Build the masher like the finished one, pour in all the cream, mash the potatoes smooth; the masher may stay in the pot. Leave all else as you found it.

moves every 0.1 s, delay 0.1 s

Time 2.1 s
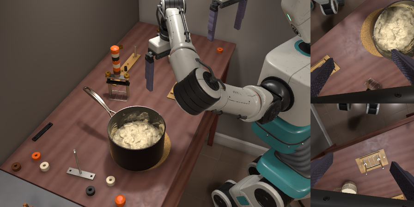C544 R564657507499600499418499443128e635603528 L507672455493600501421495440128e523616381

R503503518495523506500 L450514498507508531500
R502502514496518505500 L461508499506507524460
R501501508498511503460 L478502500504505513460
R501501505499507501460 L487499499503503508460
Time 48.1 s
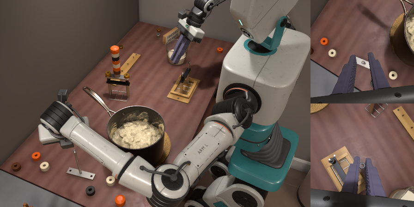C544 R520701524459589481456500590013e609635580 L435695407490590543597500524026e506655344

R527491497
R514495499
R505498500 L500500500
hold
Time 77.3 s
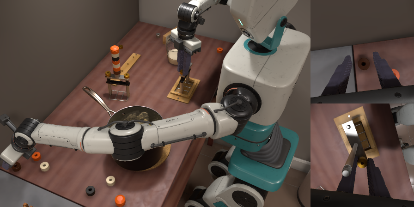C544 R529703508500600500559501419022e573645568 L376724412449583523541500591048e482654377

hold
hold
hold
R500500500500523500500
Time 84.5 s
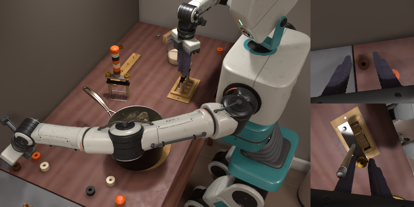C544 R529703508500600500556500417027e573645568 L376724412449583523541500591048e482654377

hold
R500500500500500500473
hold
hold
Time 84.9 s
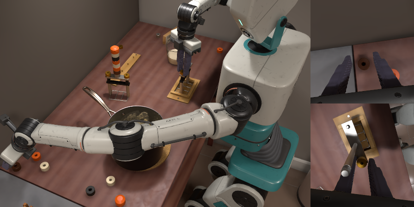C544 R529703508500600500559500419027e572645568 L376724412449583523541500591048e482654377

hold
hold
hold
R500501500500523500500e502494500
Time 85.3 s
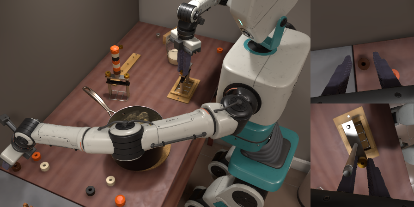C544 R529703508500600500559500419021e573645568 L376724412449583523541500591048e482654377

R500501500500546500500
R500501500500554500500
R500501500500554500500e503489499
R500501500500554500500
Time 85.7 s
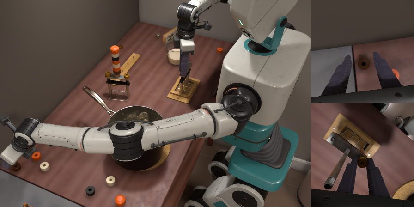C544 R528704508500600500499500400021e573643568 L376724412449583523541500591048e482654377

R500501500500554500500
R500501500500555499500
R501501500500555499500e502489497
R501501500500554500500
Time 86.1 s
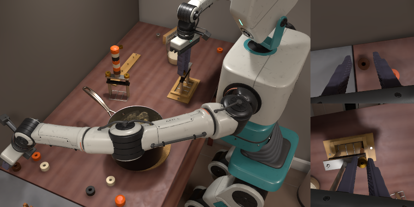C544 R528704508500600500426500432021e575639568 L376724412449583523541500591048e482654377

R501501500500554500500
R500501500500555499500e502488496
R500501500500555499500
R500501499500554500500
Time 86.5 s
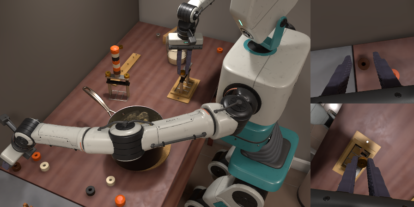C544 R528704508500600500400500508021e576633567 L376724412449583523541500591048e482654377

R500501500500554500500
R500501500500555499500e503486495
R500501500500555499500
R500501500500554500500
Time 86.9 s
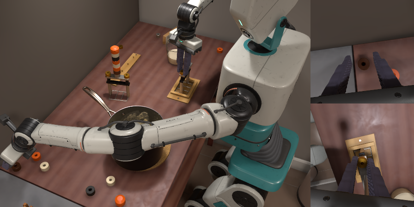C544 R528704508500600500437500578021e577628565 L376724412449583523541500591048e482654377

R500501500500554500500
R500501500500555500500
R500501500500555500500e504484492
R500501500500554500500
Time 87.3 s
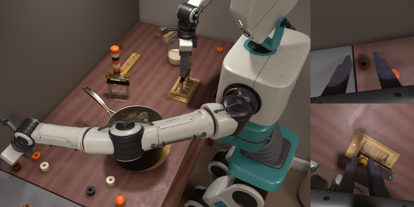C544 R528704508500600500504500600021e579623563 L376724412449583523541500591048e482654377

R500501499500554500500
R500501500500555499500
R500501500500555499500e504483488
R501501500500554500500
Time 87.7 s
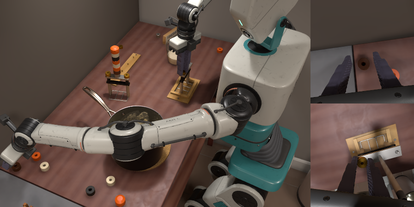C544 R528704508500600500576500565021e580616559 L376724412449583523541500591048e482654377

R501501500500554500500
R500501500500555499500
R500501500500555499500
R501501500501554499500
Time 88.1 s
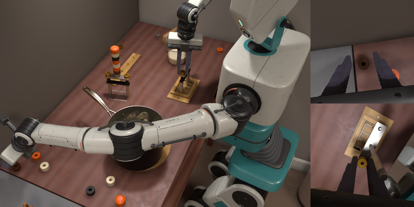C544 R528704508500600499598500479021e582609553 L376724412449583522541500591048e482654377

R500501500501550499510e503479476
R500501500500532500506
hold
hold
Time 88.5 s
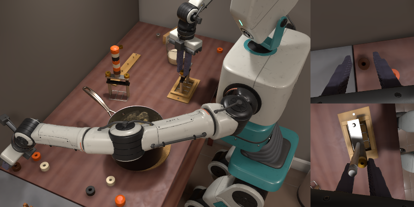C544 R529704508499600500569500428031e584602546 L376724412449583523541500591048e482654377

hold
hold
hold
hold
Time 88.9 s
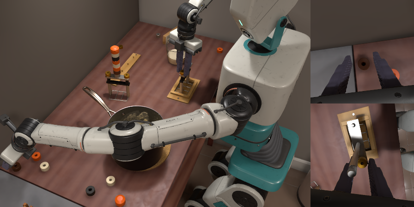C544 R529704508499600500570500428027e584602545 L376724412449583523541500591048e482654377

R500500500500478500500
R500500500500455500500
R500500500500446500500
R500500500500446500500
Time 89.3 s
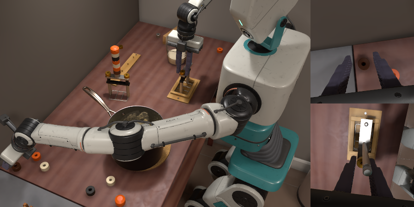C544 R529704508500600500593500464027e583605549 L376724412449583523541500591048e482654377

R500500500500446500500
R500500500500445500500
R500500500500445500500e496514511
R500500500500446500500
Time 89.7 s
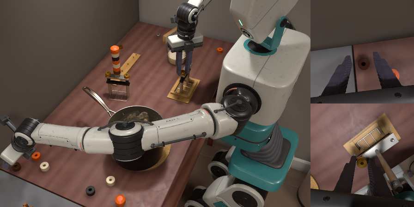C544 R529704508500600500594500534027e581613556 L376724412449583523541500591048e482654377

R500500500500446501500
R500500500500446501500
R500500500500446500500
R500500499500445500500e496513506
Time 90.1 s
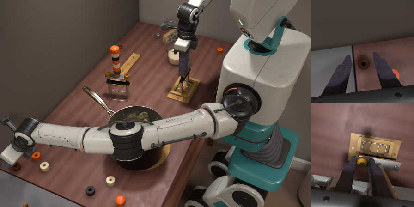C544 R529704508500600500530500595027e579619561 L376724412449583523541500591048e482654377

R500501500500445500500
R500501500500446500500
R500500500500446500500
R500500500500446500500e497511504
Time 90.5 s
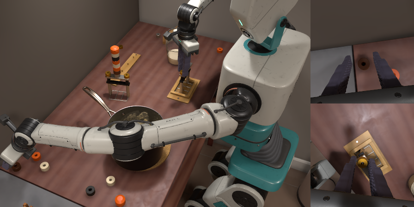C544 R529704508500600500451500587027e578626564 L376724412449583523541500591048e482654377

R500500500500445500500
R500500500500445500500
R500500500500446500500
R500500500500446500500e497510502
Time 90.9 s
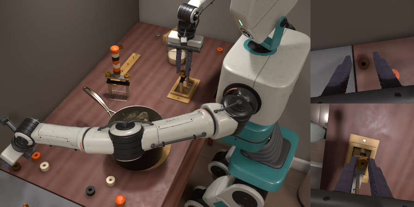C544 R529704508500600500403500523027e576631566 L376724412449583523541500591048e482654377

R500500500500446500500
R500500500500445500500
R500500500500445500500
R500500500500446500500e497508501
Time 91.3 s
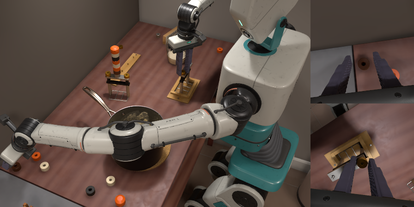C544 R529704508500600500417500444027e575636567 L376724412449583523541500591048e482654377

R500500500500446500500
R500500500501445500500
R500501500500445500500
R500501500500446500500e498508501
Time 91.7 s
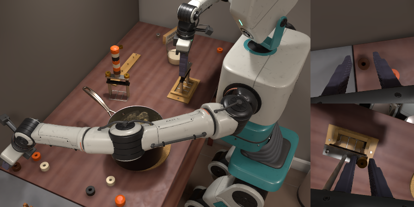C544 R529704508500600500484500401027e574641568 L376724412449583523541500591048e482654377

R500500500500446500500
R500500500500449500500
R500500500500468500500
R500500500
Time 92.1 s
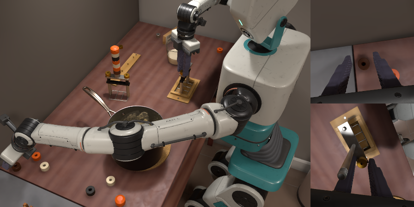C544 R529704508500600500556500417027e573645569 L376724412449583523541500591048e482654377

hold
R500500500500500500473
R500500500
hold
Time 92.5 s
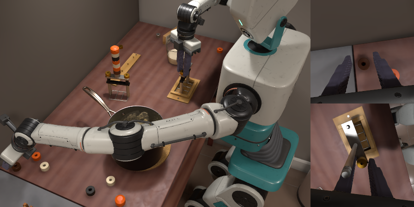C544 R529704508500600500559500419027e573645568 L376724412449583523541500591048e482654377

hold
hold
hold
R500500500500523500500e502494500
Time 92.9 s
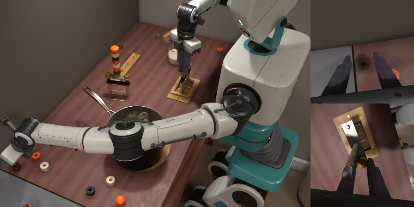C544 R529704508500600500559500419022e573645568 L376724412449583523541500591048e482654377

R500500500500546500500
R500500500500554500500
R500500500500554500500
R500500500500554500500e502488497
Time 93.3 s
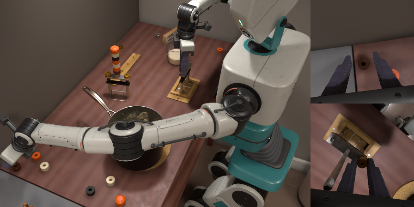C544 R529704508500600500499500400022e573643568 L376724412449583523541500591048e482654377

R500500500500554500500
R500500500500555500500
R500500500500555499500
R500500500500554499500e502487497
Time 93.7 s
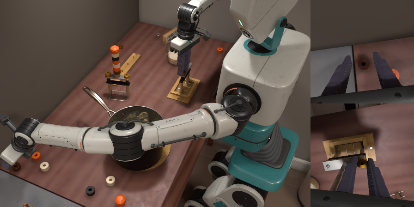C544 R529704508499600500426499432022e575638568 L376724412449583523541500591048e482654377

R500500500500554499500
R500500500501555500500
R500500500501555500500
R500500500500554500500e503488496
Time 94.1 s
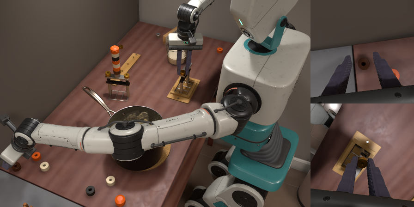C544 R528704508500600500400500497022e576633567 L376724412449583523540500591048e482654377

R500500500499554500500
R500500500500555500500
R501500500500555500500e504486495
R501500500500555500500
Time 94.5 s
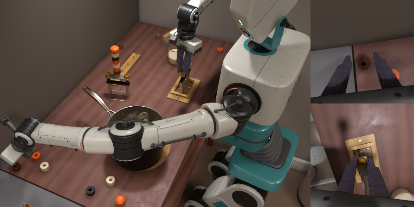C544 R528704508500600500437500578022e577629565 L376724412449583522541500591048e482654377

R501501500500554499500
R500501500500554500500e503486493
R500501500500555500500
R500501500500555500500
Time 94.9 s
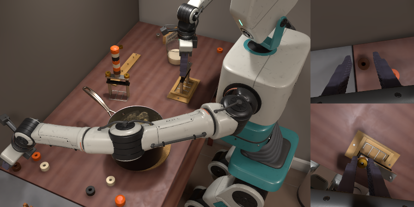C544 R529704508500600500514500599022e578622563 L376724412449583523541500591048e482654377

R500501500500554500500e504484490
R500501500500554500500
R500501500500555500500
R500501500500555500500
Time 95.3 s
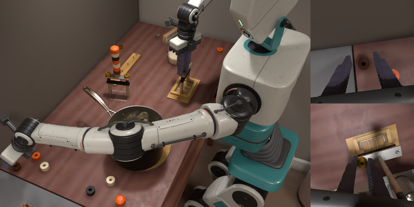C544 R529704508500600500582500557022e580616559 L376724412449583523541500591048e482654377

R500501499500554500500
R500501499500554500500e503481484
R500501500500555500500
R500501500500555499500
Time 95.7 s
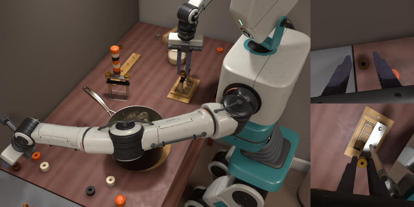C544 R528704508499600500598501480022e582609553 L376724412449583522540500591048e482654377

R501501500500551499500e504482478
R500500500500532500500
R501500500500513500500
hold
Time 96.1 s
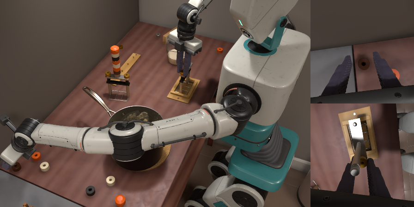C544 R528704508499600500570501429022e583602545 L376724412449583523541500591048e482654377

hold
R500500500500500499510
R500500500500500499506
hold
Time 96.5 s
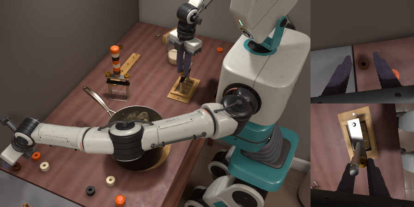C544 R528704508500600500570500428022e584601545 L376724412449583523541500591048e482654377

hold
R500500500
hold
hold
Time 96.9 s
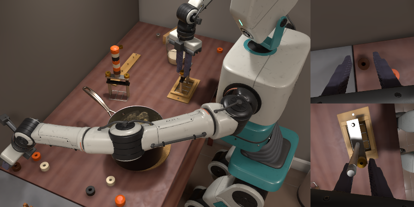C544 R529704508500600500570500428028e583602545 L376724412449583523541500591048e482654377

hold
hold
R500490500
R498481503500499500500
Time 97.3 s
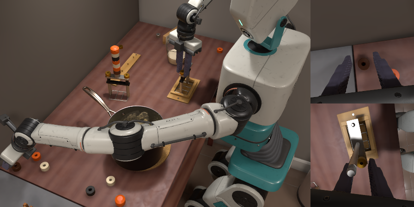C544 R529704508500600500570500428028e583602545 L376724412449583523541500591048e482654377

R491479512503494501500
R483484524506487501500
R473496534509480502500
R468510542511476502513
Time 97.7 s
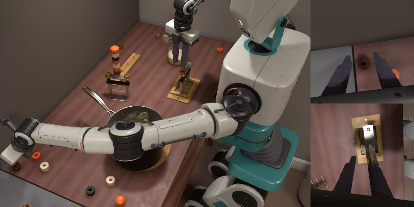C544 R525696513499600504576504435028e585601546 L376724412449583523541500591048e482654377

R466516545512475502500
R465517545512475502500
R464516545512475503500
R464516545512474503500e489524517
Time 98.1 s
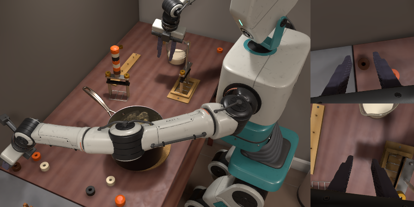C544 R508703535491597521595514473041e579607549 L376724412449583522541500591048e482654377

R464516545512474503500e491531524
R463516544511475503500e493530521
R463515544512475504500e495530519
R463515543512474504500e496528517
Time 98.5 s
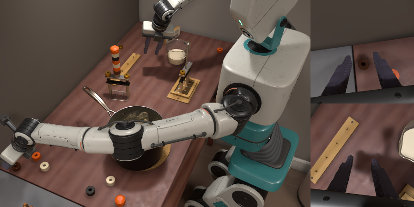C544 R493709554478592531597519514041e574619557 L376724412449583522541500591048e482654377

R463515543512474503500e497529516
R463515543512474503500e498531516
R462516542512474503500
R462515542511474504500
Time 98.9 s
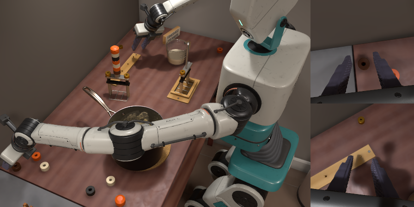C544 R477716573462586535584515552041e572632564 L376724412449583522541500591048e482654377

R463515541511475504500
R463514540511475504500
R466513535511477503500
R471511531510480503500
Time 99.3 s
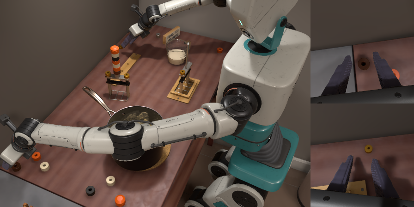C544 R462722591447579531558507581041e570645566 L376724412449583522540500591048e482654377

R478508523507485503500
R486505515504490502500
R492502506502495502500
hold
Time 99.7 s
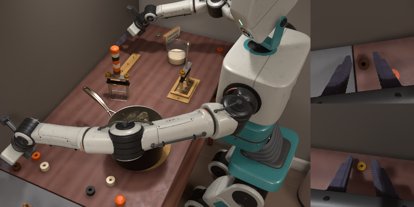C544 R454726599440575527542500591041e566657565 L376724412449583522541500591048e482654377

R499499500
hold
R500500500
R500506500
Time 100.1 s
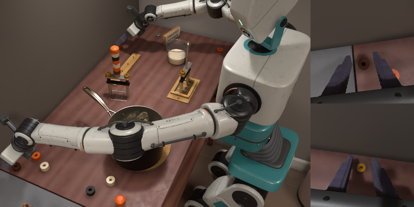C544 R454726599439574527540500591041e566658565 L376724412449583523541500591048e482654377

R499512501
R499514500
R500512500
R500507500
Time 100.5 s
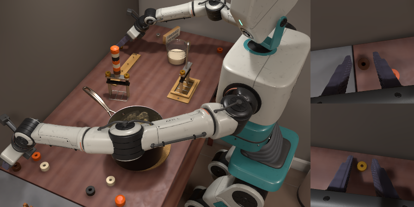C544 R453730600439574527540500591041e565660564 L376724412449583522541500591048e482654377

hold
hold
R500500500500500500460
hold
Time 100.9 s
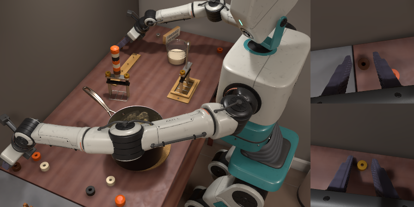C544 R453731600439574527541500591041e565661564 L376724412449583523541500591048e482654377

hold
hold
hold
hold
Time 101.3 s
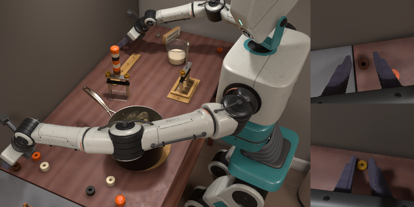C544 R453731600439574527541500591022e565661564 L376724412449583523541500591048e482654377

hold
hold
hold
hold
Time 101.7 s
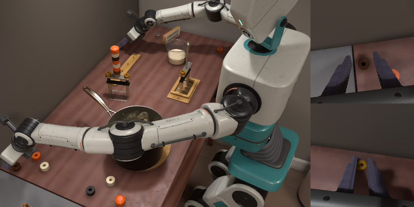C544 R453731600439574527541500591021e565661564 L376724412449583523541500591048e482654377

R505494497500497500500
R511487493500493500500
R520480487500487500500
R527478478500482500500
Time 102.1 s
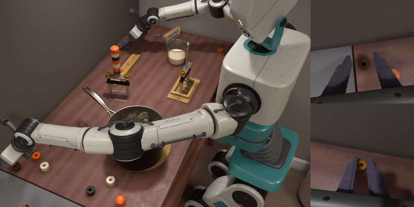C544 R457728597437574523534500594021e569659567 L376724412449583523541500591048e482654377

R533479469500480500500
R537482461499478499500e545485521
R539484458499477499500e544492518
R540485458500477500500e542497515
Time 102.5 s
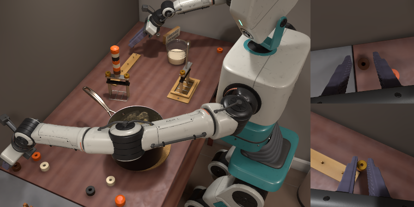C544 R471719583433574503504500600021e587651578 L376724412449583523541500591048e482654377

R540485458500477500500
R540485458499477499500
R540485458499477499500
R541485459499476499500
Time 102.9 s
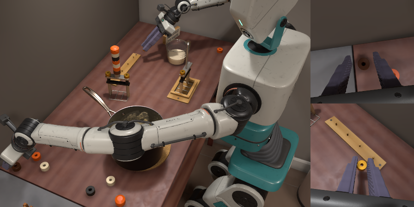C544 R486714568435574484475499597021e604651583 L376724412449583523541500591048e482654377

R542486459499476500500
R542486459499477500500
R542486458500477499500
R542485458500476499500e517498500
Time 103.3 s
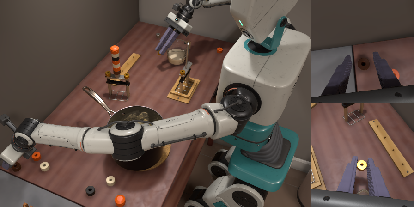C544 R504707550444574463445499583021e617653585 L376724412449583523541500591048e482654377

R542485459499476499500e515497500
R542485461499477499500e510497499
R540487464500479499500
R535488468500481499500
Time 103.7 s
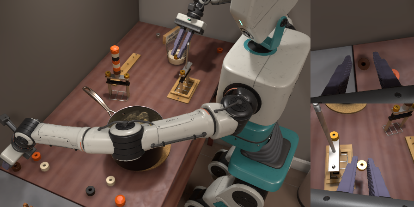C544 R524700531462575446418499557021e623652584 L376725412449583523541500591048e482654377

R526490476499486500500
R517494485499491500500
R508498492
R502499497
